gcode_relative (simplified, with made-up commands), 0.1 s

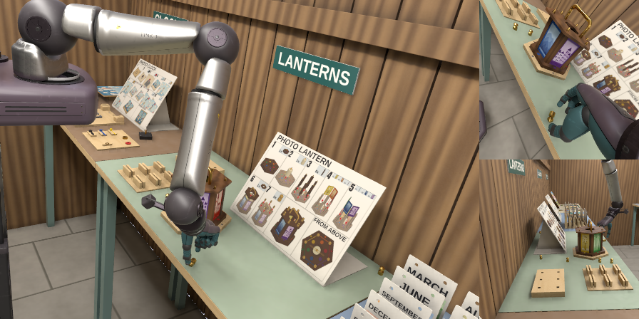R 363 -204 36, 4 3 -100, 77 64 5, 25, tips 15 19 124, 15 74 126, 6 44 75, -10 41 66, -22 39 60. Base. Camera -32 -948 646, 51 78 -37, 86 -48 16

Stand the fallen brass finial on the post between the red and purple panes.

G91 G1 X0.4 Y0.1 Z-4.0 A0.0 B0.0 C0.0 S24.5
